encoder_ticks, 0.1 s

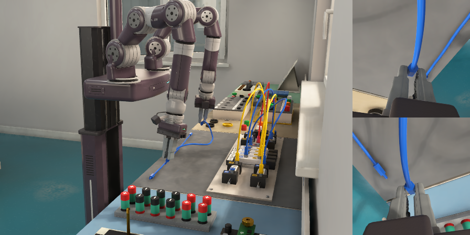R joints 18 41 29 119 -119 10 27, 282 -298 103, -11 -13 -99, 96 -28 -7, 12. L joints 7 27 51 108 -81 8 2, 270 244 103, -14 12 -98, -95 -31 10, 12. Torso joints 831. Base. Camera 715 -1543 559, -30 92 -23, 95 31 0
2254,2510,2383,3398,698,2167,2357,12,2125,2351,2628,3279,1127,2138,2073,12,831,0,0,2048

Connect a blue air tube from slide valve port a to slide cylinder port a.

2329,2426,2461,3338,656,2059,2381,0,2137,2329,2606,3303,1162,2045,2080,0,831,0,0,2048
